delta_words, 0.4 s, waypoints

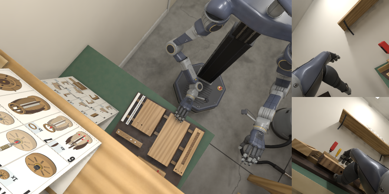R 224 1204 151, -44 50 -74, -25 -87 -43, 44, tips 15 17 124, 21 76 126, 4 77 125, -12 77 122, -27 79 109. L 479 979 -51, -42 58 -70, 30 82 49, 96, tips 15 12 123, 21 -106 124, 4 -106 125, -13 -107 122, -28 -104 102. Base. Camera 2103, 0 97 24, 100 0 0

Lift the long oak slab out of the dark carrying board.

R left 10 down 3 near 19 close 1t500500500i500500500m500500500r500500500l500500500 L right 0 tipaway 0m500500500 B500500500
